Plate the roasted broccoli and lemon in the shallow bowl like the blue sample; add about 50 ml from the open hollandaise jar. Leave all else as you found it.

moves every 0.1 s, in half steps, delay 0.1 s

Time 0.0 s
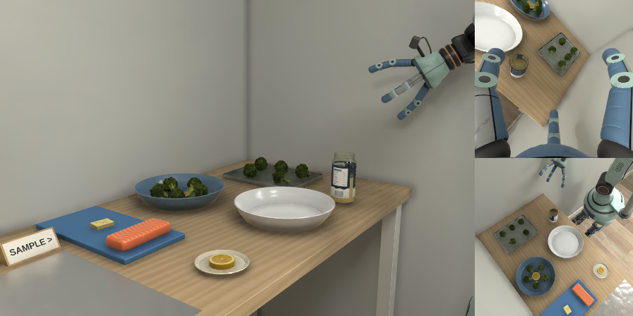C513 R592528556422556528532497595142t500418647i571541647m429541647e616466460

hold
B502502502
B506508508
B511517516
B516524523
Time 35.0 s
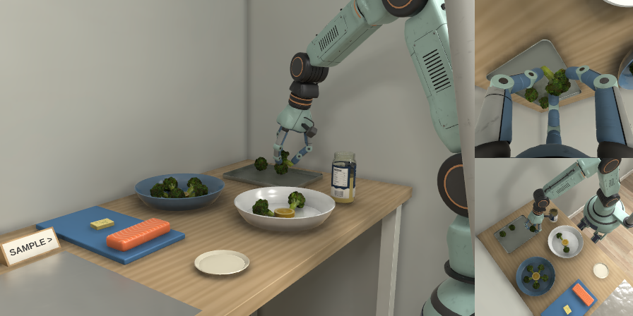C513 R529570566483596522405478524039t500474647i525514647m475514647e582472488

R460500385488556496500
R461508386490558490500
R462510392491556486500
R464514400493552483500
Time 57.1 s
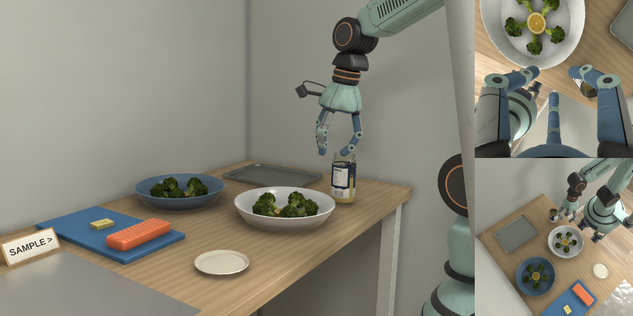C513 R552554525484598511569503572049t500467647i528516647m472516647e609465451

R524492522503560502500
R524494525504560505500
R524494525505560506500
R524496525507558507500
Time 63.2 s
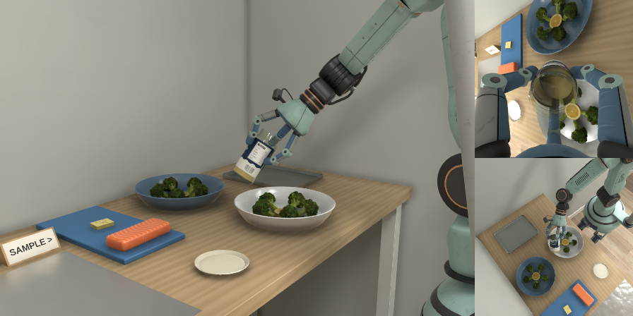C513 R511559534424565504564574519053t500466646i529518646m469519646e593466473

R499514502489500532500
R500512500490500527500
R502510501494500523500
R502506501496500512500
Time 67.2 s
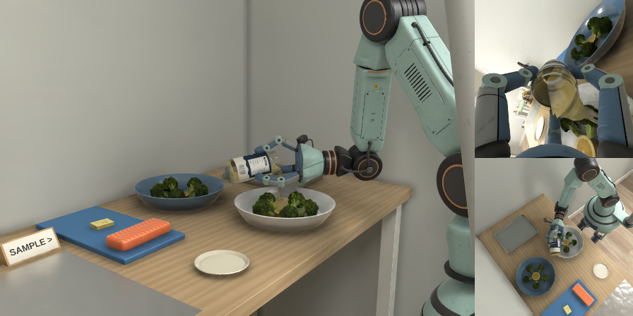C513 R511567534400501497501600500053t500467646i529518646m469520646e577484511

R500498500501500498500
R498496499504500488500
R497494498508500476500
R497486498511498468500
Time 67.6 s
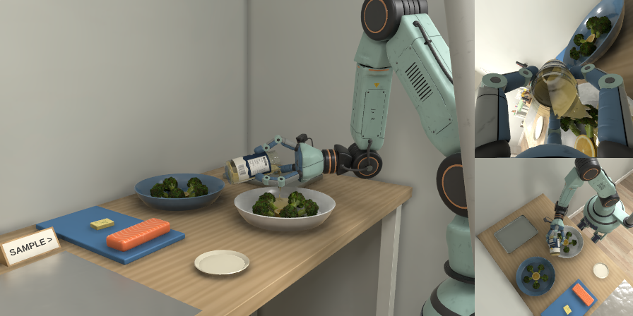C513 R511567534400507497507600502053t500467646i529518646m469520646e579480505

R498476499512498467500
R498472499513500465500
R498474499511500464500
R500476500510500465500
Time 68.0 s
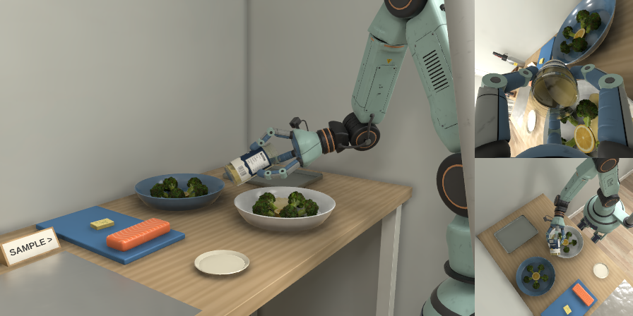C513 R510563533406533498533594511053t500467646i529518646m469520646e586470487

R500478500512500467500
R500480500512500467500
R502480501512500467500
R506482502511502464500
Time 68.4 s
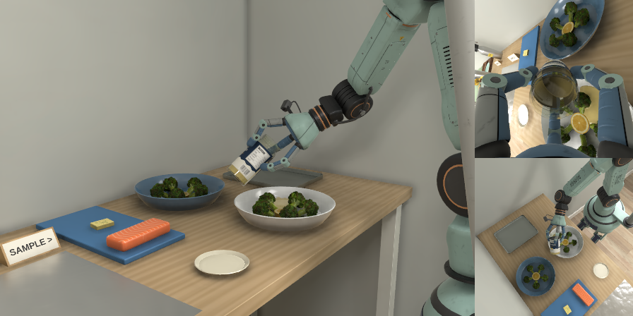C513 R511560534418557502556581518053t500467646i529518646m469520646e592466474

R510482503511502464500
R516482504510504465500
R524484505509508467500
R536488508511514468500
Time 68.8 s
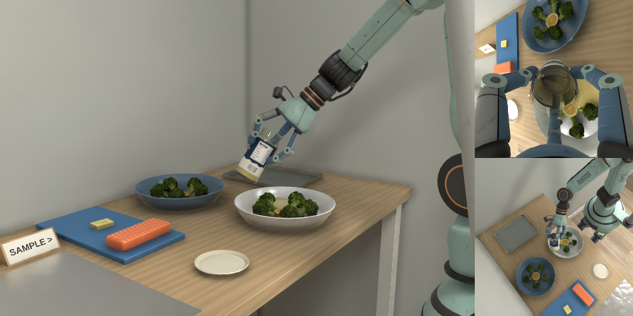C513 R514557535436577510576561522053t500467646i529518646m469520646e597465467

R548492512508518469500
R557494514504520471500
R561496514504522471500
R567496516504524471500
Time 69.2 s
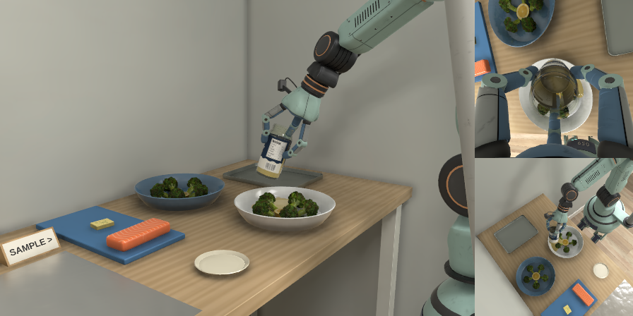C513 R526555538457588521590541512053t500467646i529518646m469520646e601464463

R573496515503526472500
R582498517500530476500
R589504517498532479500
R596510520497534483500
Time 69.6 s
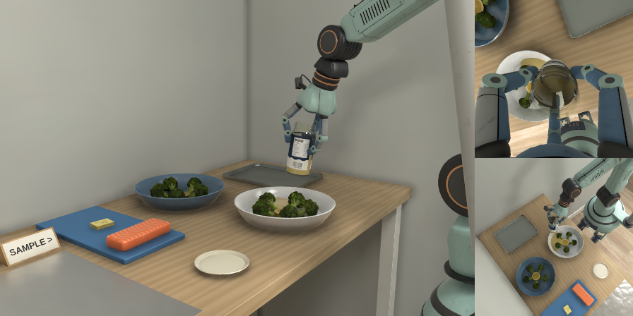C513 R543555542480593529597523493053t500467646i529518646m469520646e604464459

R596518520498534489500
R578542514497526493500
R556562508498516496500
R535566503498508496500
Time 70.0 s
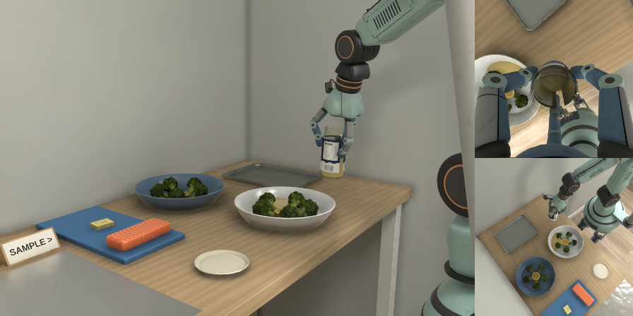C513 R561561545492595531595517473053t500467646i529518646m469520646e601464458

R520558500
R512544501
R507530500
R504514498
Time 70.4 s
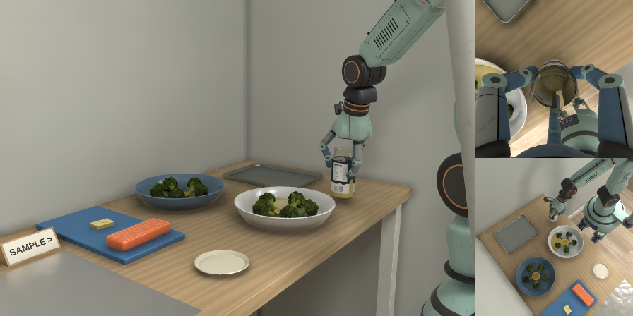C513 R565573546494595530594516471053t500467646i529518646m469520646e598465463

hold
hold
R500500500t500523491i472483487m529482486
Rt500508498i490494497m511493497
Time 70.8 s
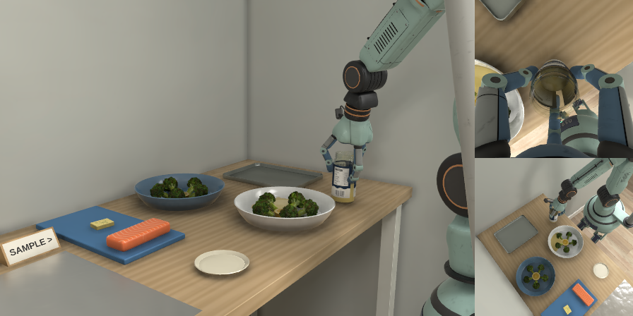C513 R565574546494595530594516471053t500467646i529518646m469520646e598465463

Rt500499500i501500500m499500500
Rt500497500i502501500m497501500
Rt500496500i503502500m496502500
Rt500489500i510506500m491505500
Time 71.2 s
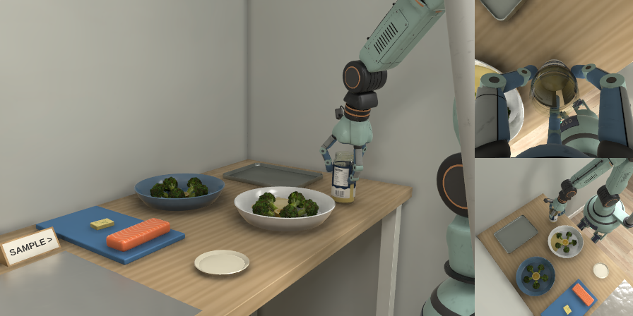C513 R565574546494595530594516471059t500463646i532519646m467521647e598465463

Rt500487500i509505500m493503500
Rt500492500
Rt500498500i502501500
hold
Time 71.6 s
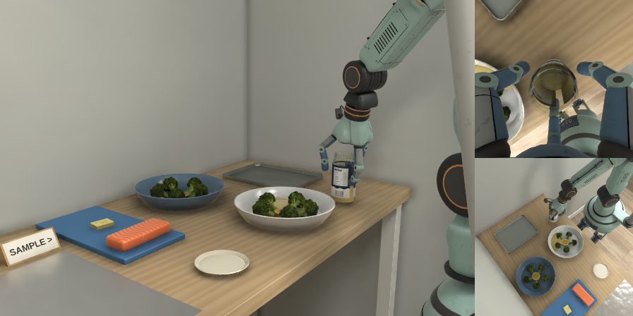C513 R566574546494595530594516471079t500452646i540524646m460524647e598465463

hold
hold
R500478500
R500454500
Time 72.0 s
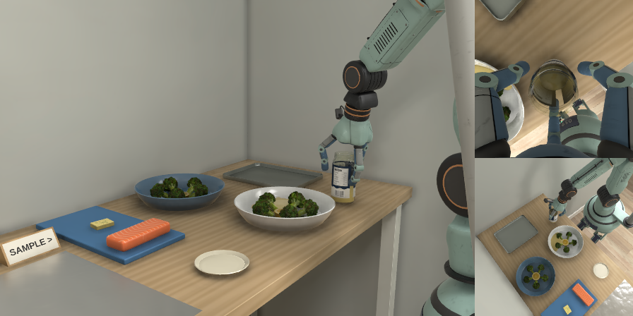C513 R566574546494595530594515471078t500452646i540524646m459524647e599465462

R500434500
R499424502498500499500
R499418502492500497500
R499422502485500497500
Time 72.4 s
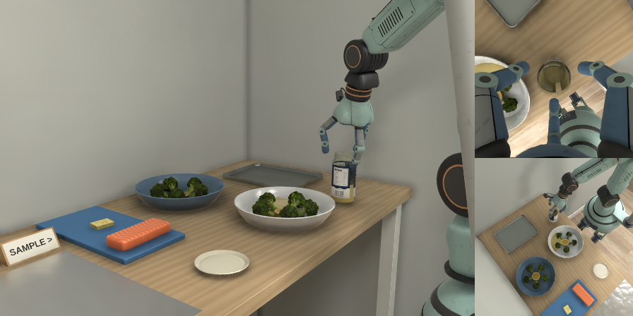C513 R566556546495596528594514470078t500452646i540524646m459524647e602465455

R499438504482500497500
R499462504484500496500
R499484502490500497500
hold
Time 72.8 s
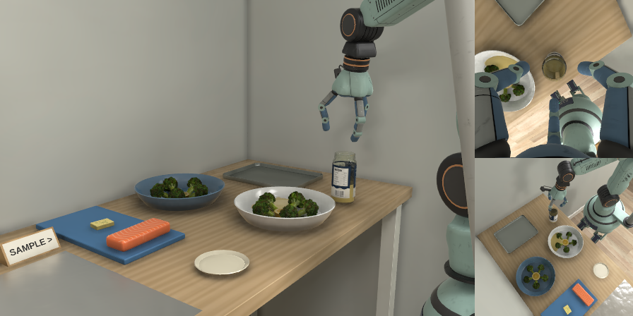C513 R566547546497598518595509469078t500452646i540524646m459524647e600465458

R500500500
hold
hold
hold
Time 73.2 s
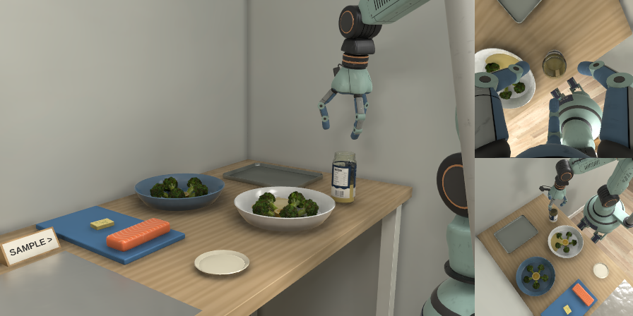C513 R565547546497598517595509469078t500452646i540524646m459524647e600465458

R508482486504500501500
R515464469509498501500
R522448456512498504500
R524444453513498507500
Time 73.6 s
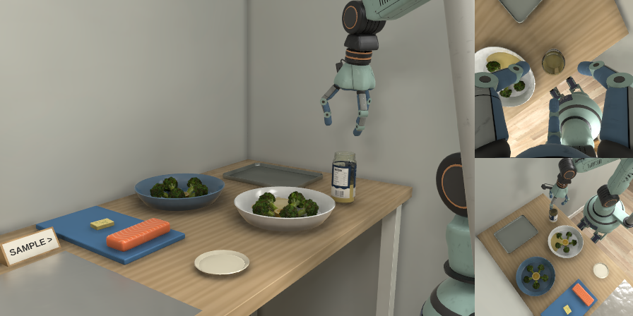C513 R568540540495597523595512470078t500452646i540524646m459524647e604465448

R522448456511500505500
R517460466510500503500
R510478483
hold
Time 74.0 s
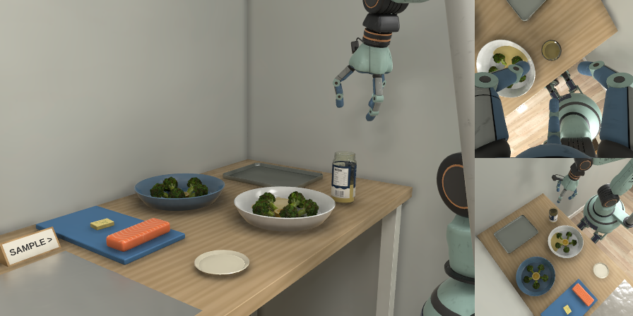C513 R572531533492595530594517472078t500452646i540524646m459524647e609468434

R499500502
hold
hold
hold
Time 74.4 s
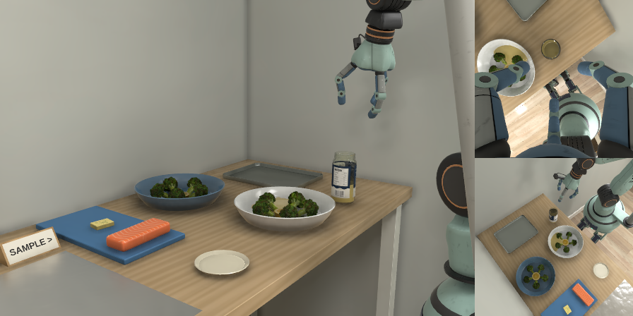C513 R572531533492595530594517472078t500452646i540524646m459524647e609468435

hold
hold
hold
hold
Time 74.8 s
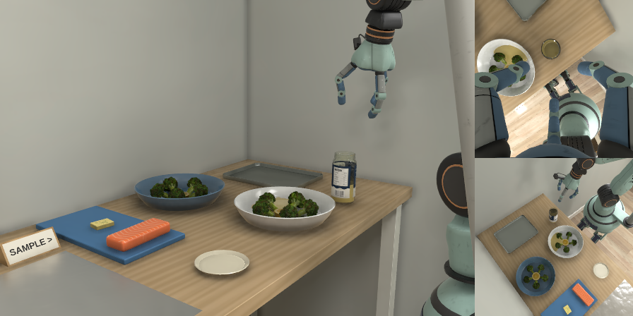C513 R572531533492595530594517472078t500452646i540524646m459524647e609468435

hold
hold
hold
hold
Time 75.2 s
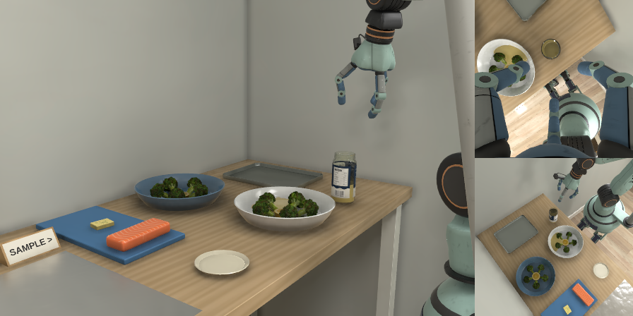C513 R572531533492595530594517472078t500452646i540524646m459524647e609468435

hold
hold
hold
hold
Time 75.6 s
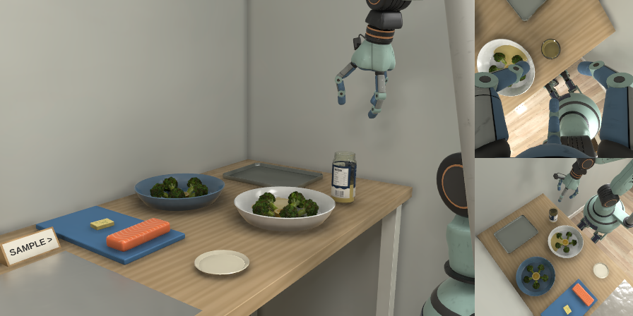C513 R572531533492595530594517472078t500452646i540524646m459524647e609468435

done
